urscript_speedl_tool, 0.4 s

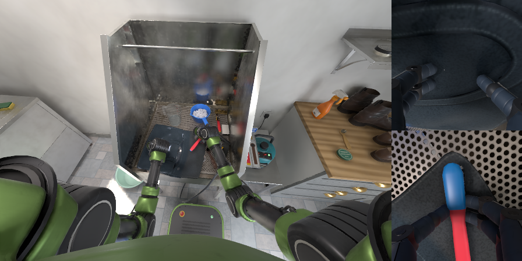R 29 805 489, 3 98 21, 79 11 -60, 15, tips 0 -16 145, 12 17 145, -12 15 145. L -244 804 411, 4 94 34, -98 -3 20, 54, tips 0 36 146, 12 -35 147, -12 -36 146. Base. Head 5 55. Camera 1651, 0 82 57, 100 0 0

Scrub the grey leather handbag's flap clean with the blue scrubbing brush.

speedl(in_tool([0.047, 0.015, 0.007, 0.00, 0.00, 0.00]), a=5) # right
rq_move(255) # right
set_thumb([0.000, 0.000, 0.000]) # right
set_index([0.000, 0.000, 0.000]) # right
set_middle([0.000, 0.000, 0.000]) # right
speedl(in_tool([0.000, 0.000, 0.000, 0.00, 0.00, 0.00]), a=5) # left
rq_move(113) # left
set_thumb([0.000, 0.003, -0.002]) # left
set_index([0.000, -0.003, -0.002]) # left
set_middle([0.000, 0.000, 0.000]) # left
set_base([0.000, 0.000, 0.000])
set_head([0.00, 0.00])
